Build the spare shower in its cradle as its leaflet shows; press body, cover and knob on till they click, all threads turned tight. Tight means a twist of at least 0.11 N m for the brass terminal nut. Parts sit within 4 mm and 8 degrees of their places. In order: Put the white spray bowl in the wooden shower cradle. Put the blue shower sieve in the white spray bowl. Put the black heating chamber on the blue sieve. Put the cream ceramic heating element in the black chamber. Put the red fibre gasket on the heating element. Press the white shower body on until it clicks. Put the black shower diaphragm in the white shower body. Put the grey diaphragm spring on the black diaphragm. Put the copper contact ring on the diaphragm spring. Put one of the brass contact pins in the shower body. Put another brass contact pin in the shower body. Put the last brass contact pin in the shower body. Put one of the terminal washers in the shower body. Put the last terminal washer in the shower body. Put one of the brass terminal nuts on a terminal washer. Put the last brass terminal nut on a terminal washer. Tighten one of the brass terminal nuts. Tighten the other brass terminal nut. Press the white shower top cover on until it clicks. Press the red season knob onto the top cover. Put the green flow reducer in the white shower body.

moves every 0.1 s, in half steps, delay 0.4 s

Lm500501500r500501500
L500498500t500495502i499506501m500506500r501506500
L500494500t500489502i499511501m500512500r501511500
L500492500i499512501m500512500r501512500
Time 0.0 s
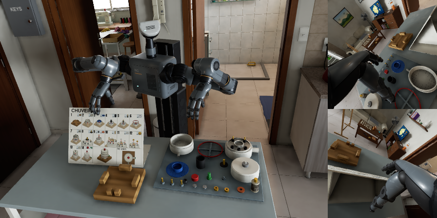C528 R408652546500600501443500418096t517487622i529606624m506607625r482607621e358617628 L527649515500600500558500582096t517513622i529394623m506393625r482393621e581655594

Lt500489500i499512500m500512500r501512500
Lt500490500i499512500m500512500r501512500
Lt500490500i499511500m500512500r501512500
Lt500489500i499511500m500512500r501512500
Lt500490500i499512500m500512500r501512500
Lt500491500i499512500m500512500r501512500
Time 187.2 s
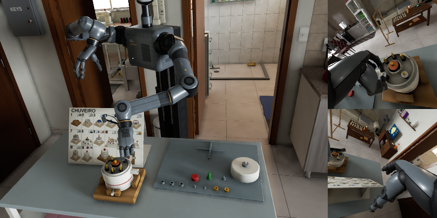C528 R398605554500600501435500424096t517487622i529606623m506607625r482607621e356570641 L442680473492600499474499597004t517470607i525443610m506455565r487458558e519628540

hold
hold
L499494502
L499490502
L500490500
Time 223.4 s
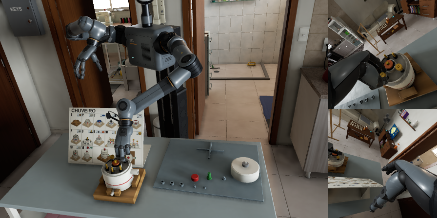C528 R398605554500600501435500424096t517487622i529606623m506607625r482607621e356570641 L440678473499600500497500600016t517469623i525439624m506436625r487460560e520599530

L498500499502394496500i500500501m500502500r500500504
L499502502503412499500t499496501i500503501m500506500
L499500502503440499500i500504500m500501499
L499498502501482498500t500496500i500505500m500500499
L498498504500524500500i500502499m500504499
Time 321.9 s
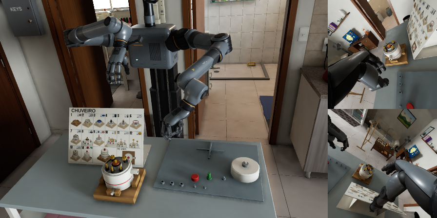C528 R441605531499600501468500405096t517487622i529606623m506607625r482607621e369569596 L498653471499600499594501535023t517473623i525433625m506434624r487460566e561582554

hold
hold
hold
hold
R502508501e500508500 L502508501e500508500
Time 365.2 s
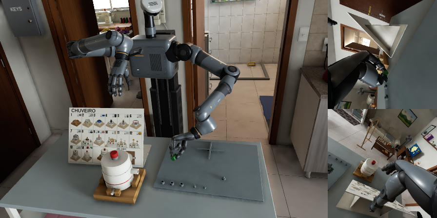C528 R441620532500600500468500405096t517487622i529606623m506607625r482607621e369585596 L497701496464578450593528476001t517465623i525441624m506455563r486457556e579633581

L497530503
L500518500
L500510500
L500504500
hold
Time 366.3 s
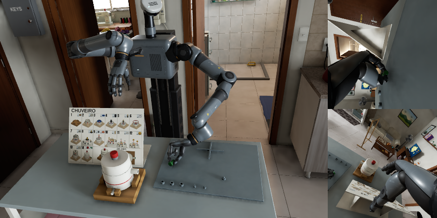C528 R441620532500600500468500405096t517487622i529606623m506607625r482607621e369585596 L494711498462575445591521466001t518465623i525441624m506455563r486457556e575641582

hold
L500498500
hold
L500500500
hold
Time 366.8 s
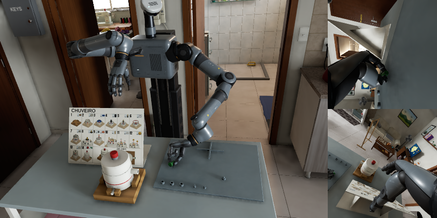C528 R441619532500600500468500405096t517487622i529606623m506607625r482607621e369585596 L494712498462575445591522466001t516465623i525441624m506455563r486457556e574642582

hold
hold
Lt502495499i500505499
Lt501500500i500501500
Lt500501500i500499500
Lt500502500i500499500
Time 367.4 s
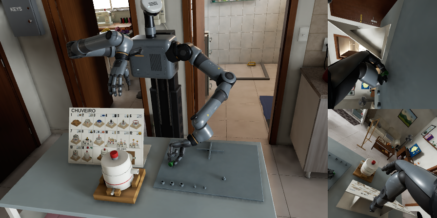C528 R441620532500600500468500405096t517487622i529606623m506607625r482607621e369585596 L494712498462575445591521466001t516465623i525441624m506455563r486457556e575642582

Lt500502500i500498500
Lt500503500i500497500
Lt500508500i500494500m500501504r500501504
Lt501509500m500502507r500503506
Lt501509500i500497500m500502507r500503507
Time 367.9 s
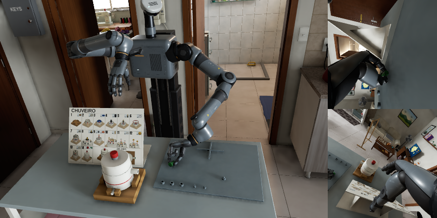C528 R441620532500600500468500405096t517487622i529606623m506607625r482607621e369585596 L494712498462575445591521466003t516466623i525439625m506455563r486457556e575642582

Lt501508501m500500506r500501506
Lt502506501m500499505r500500504
Lt502505501r500500503
hold
Lr500500501
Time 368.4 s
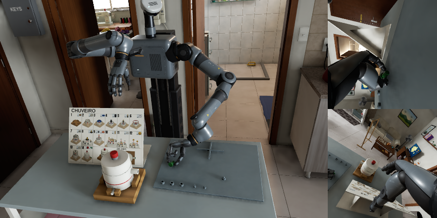C528 R441619532500600500468500405096t517487622i529606623m506607625r482607621e369585596 L494712498462575445591521466012t516473623i525433625m506457570r487460562e575642582

hold
L503492499t502503501
L502472501
L499454497503500497500t501505500i501495500
L496444494507500494500t499502500
L492450492515500491500t499500500
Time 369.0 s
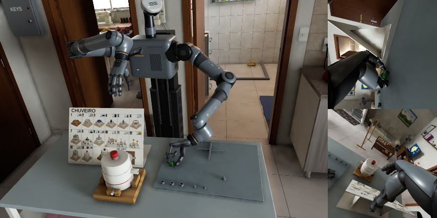C528 R441620532500600500468500405096t517487622i529606623m506607625r482607621e369585596 L494712498462575445591521466015t516476623i525433625m506456575r487460567e575642582

L492468492523500486500
L494482489527500481500
L495488487530500480500e477470451
L495488487530500480500
L493486486530498480500
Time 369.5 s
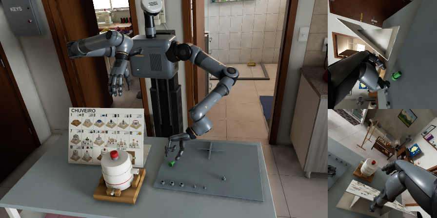C528 R441619532500600500468500405096t517487622i529606623m506607625r482607621e369585596 L493701497465579450592520467022t517481624i526428625m506456575r487460567e577634579

L492490488530498480500
L492492488530500480500
L492496488530500480500
L492498488528500479500
L494508489522500483500
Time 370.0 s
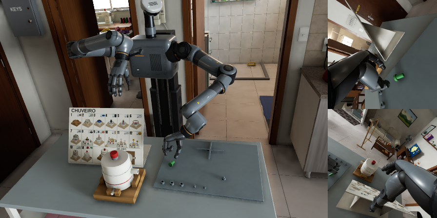C528 R441620532500600500468500405096t517487622i529606623m506607625r482607621e369585596 L492698495482595473595511472021t517479624i526428625m506456575r487460567e571627567

L495526491512500492500
L497536497503498497500
L500530500
L500520500
L501512498
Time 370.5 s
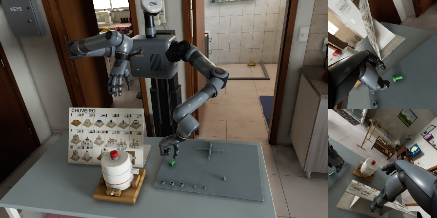C528 R441620532500600500468500405096t517487622i529606623m506607625r482607621e369585596 L491697492499600499596500474021t517479624i526428625m506456575r487460567e558627556

L500508500
hold
hold
hold
L501508507
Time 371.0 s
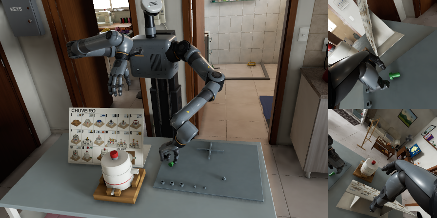C528 R441620532500600500468500405096t517487622i529606623m506607625r482607621e369585596 L491704492501600501597499474021t517479624i526428625m506456575r487460567e554630555

L503516514
L504522512
L502522505
L499524502e493504497
L500522500
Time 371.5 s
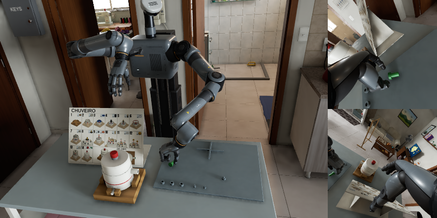C528 R441620532500600500468500405096t517487622i529606623m506607625r482607621e369585596 L491706493501600500597499475021t517479624i526428625m506456575r487460567e554631556

L500512500
hold
hold
Lt500496500i500502500
Lt500493500i500505500
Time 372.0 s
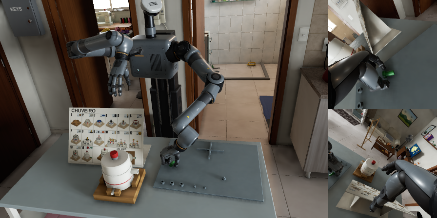C528 R441620532500600500468500405096t517487622i529606623m506607625r482607621e369585596 L491712494501600500597499474021t517479624i526428625m506456575r487460567e554632556

hold
Lt500494500i500505500
Lt500495500i500505500
Lt500495500i500505500
Lt500499500i500501500
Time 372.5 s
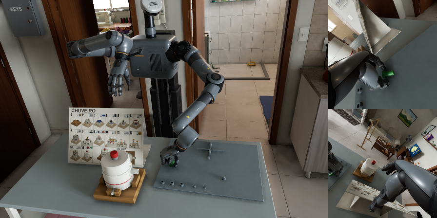C528 R441620532500600500468500405096t517487622i529606623m506607625r482607621e369585596 L491712494501600500597499474015t517475624i526431625m506456575r487460567e554633556

Lt501495498i500505498r500500499
Lt501490497i499509497m500500497r500500497
Lt501486496i499512496
Lt501487496m500500497r500500497
L500500500i499512496m500500497r500500497
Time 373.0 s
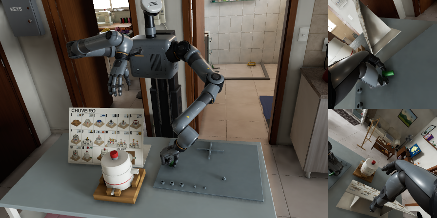C528 R441620532500600500468500405096t517487622i529606623m506607625r482607621e369585596 L491712494501600500597499474009t517471624i525435625m506456575r487460567e554633556

Lt503488497m500500497r500500497
Lm500500497r500500497
hold
L500496500m500500497r500499497
L500478500
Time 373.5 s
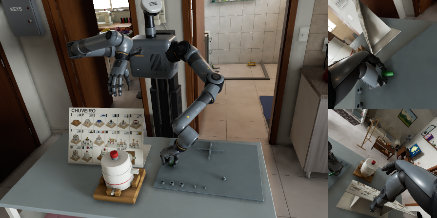C528 R441620532500600500468500405096t517487622i529606623m506607625r482607621e369585596 L491712494501600500597499474006t515468623i525436624m506456570r487460562e554633556

L499456497500498500500
L495448491502492501500t504488496m500500497r500499499
L490452487502484501500
L487464484504474502500
L487476484504466502500t503488497m500499499r500499499
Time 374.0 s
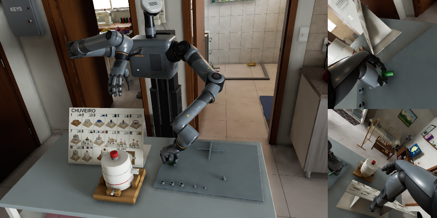C528 R441620532500600501468500405096t517487622i529606623m506607625r482607621e369585596 L491709494501600500597499475006t516469623i525436624m506456566r487459558e554632556

L488484482504462502500
L486488481504462502500
L485488479504462502500e506488500
L485486479503464503500e505486498
L485486479503464503500
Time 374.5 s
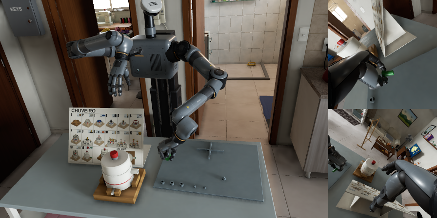C528 R441620532500600500468500405096t517487622i529606623m506607625r482607621e369585596 L488699490500600503600500497007t517469623i525436624m506455563r486458557e558628556

L485488479504462502500
L485488479504462502500
L485488479504462502500
L485488479502462501500
L483488478501462503500
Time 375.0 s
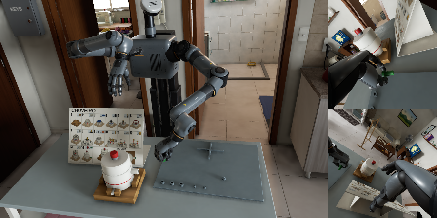C528 R441620532500600500468500405096t517487622i529606623m506607625r482607621e369585596 L484696484496600506595502532007t517469623i525436624m506455563r486457556e559625556

L483488478503462503500
L485488479504462502500
L485488479504462502500
L485488479504462502500
L485488479504462502500
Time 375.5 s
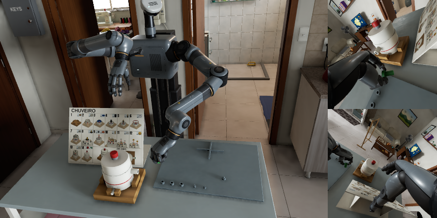C528 R441620532500600500468500405096t517487622i529606623m506607625r482607621e369585596 L480692478492599507578502563007t517469623i525436624m506455563r486457556e559624556

L485486479502462501500
L483486478502462501500
L483486478503462503500
L485488479503462503500
L485490479504462502500
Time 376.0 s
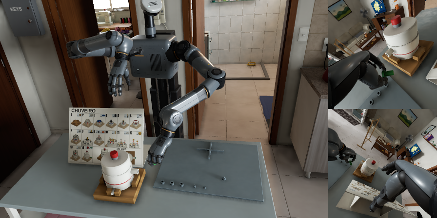C528 R441620532500600500468500405096t517487622i529606623m506607625r482607621e369585596 L475689472489599508551499586007t517469623i525436624m506455563r486457556e555626554

L484488481504462502500
L484490481504462502500
L486494481502462501500e464502487
L489500485502466501500
L490514487502474501500
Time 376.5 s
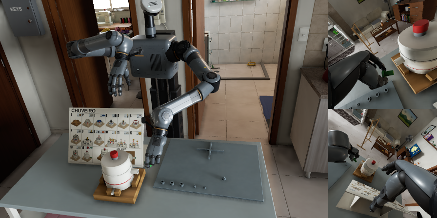C528 R441620532500600500468500405096t517487622i529606623m506607625r482607621e369585596 L471686466484599506517497598007t517469623i525436624m506455563r486457556e548629552

L490526487502482501500
L493528491
L497526497
L500520500
L502512501
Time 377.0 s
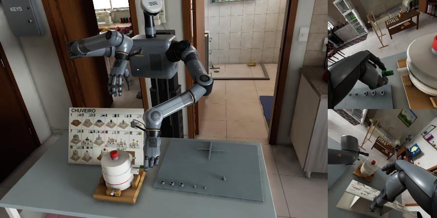C528 R441620532500600500468500405096t517487622i529606623m506607625r482607621e369585596 L467687462482598503487494599007t517469623i525436624m506455563r486457556e539631549

hold
hold
hold
L497500501
L495500502500502500500
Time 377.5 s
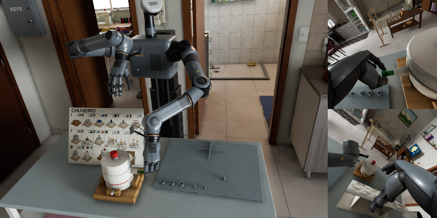C528 R441620532500600500468500405096t517487622i529606623m506607625r482607621e369585596 L467692461482598503485494599007t517469623i525436624m506455563r486457556e535634549

L490500502501504498500
L488498504
L488498504
L488500504
L488500502
L493500501
hold
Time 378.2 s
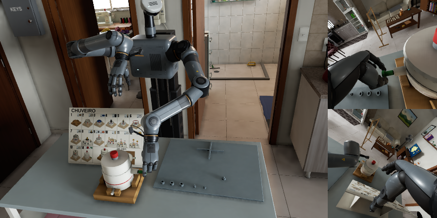C528 R441620532500600500468500405096t517487622i529606623m506607625r482607621e369585596 L465692461482598504487494599007t517469623i525436624m506455563r486457556e534634549

hold
L497500501t504490497i499510497
L492500503t504492498i499508498
L488500504t503494498i499507498
L486498503t502494499i499506499m500500501
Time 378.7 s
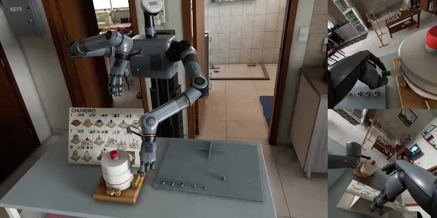C528 R441620532500600500468500405096t517487622i529606623m506607625r482607621e369585596 L463692462482598504487494599007t517469623i525436624m506455563r486457556e533634549

L488498502t501495499m500501502r500500501
L488500502i499505499r500501502
L488500502m500501502
L488500504t501496499m500500502r500501502
L488500504i499504499m500500502
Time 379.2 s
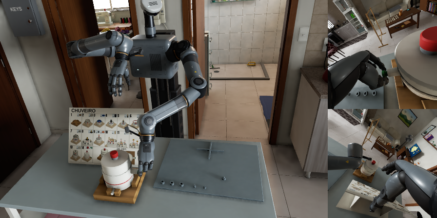C528 R441620532500600500468500405096t517487622i529606623m506607625r482607621e369585596 L460692463482598504487494599008t518470624i525436625m506455563r486457556e531634549

Lm500500502r500500502
L500500500
Lm500500501
hold
Lm500500501
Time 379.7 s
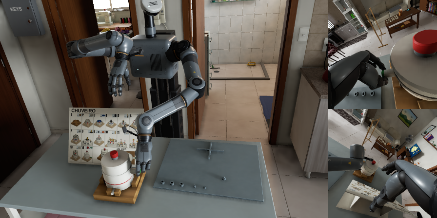C528 R441620532500600500468500405096t517487622i529606623m506607625r482607621e369585596 L458692463483598504487494599008t517470623i525436625m506456567r487459559e529634549

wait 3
Lt501498500i500502500
Lt500501500i500499500
Li500499500
Lt500502500i500498500
Lt500502500i500498500
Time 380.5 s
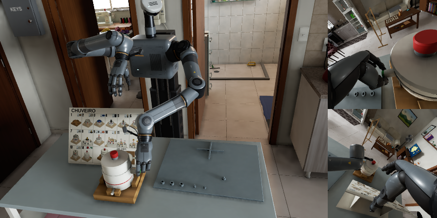C528 R441620532500600500468500405096t517487622i529606623m506607625r482607621e369585596 L458692463482598504487494599008t517470623i525436625m506456568r487458560e529634549

Lt500504500i500496500
Lt500505500m500500503r500501503
Lm500500504r500501504
Lm500500505r500501505
hold
